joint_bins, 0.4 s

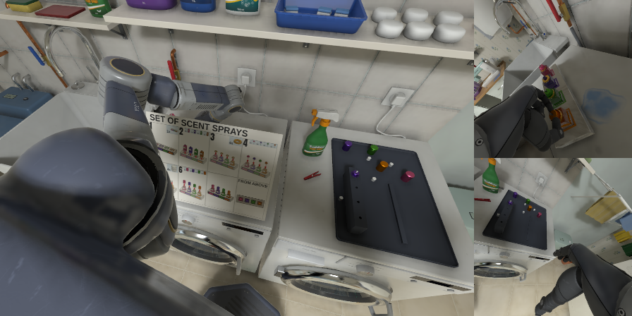R joints 96 49 -58 131 62 -101 11, 344 -342 255, 0 0 -100, 100 0 0, 96, tips 15 -12 123, 21 106 124, 4 106 125, -13 107 122, -28 104 102. L joints 55 86 -119 67 65 -81 126, 480 511 80, 0 0 -100, 24 -97 0, 6, tips 22 -32 107, 18 -61 108, 7 -45 63, -10 -42 56, -22 -42 51. Torso joints 671. Base. Head 39 52. Camera 90 47 676, 48 39 -79, 63 -78 0

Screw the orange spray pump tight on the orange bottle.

128 128 128 128 128 128 128 255 128 128 128 128 128 128 128 128 128 128 128 128 128 128 128 128 128 128 129 128 128 128 29 130 143 135 125 111 137 128 128 128 128 128 128 128 128 128 128 128 128 128 128 128
